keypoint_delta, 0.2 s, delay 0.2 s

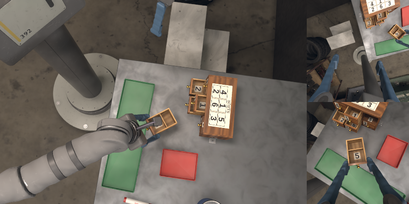R -9 931 111, 36 91 19, 47 0 -88, 59. L 50 721 414, 0 100 0, -57 0 -82, 124. Camera 1860, 0 98 21, 100 0 0

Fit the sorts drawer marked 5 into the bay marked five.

R533493535530503466477502468
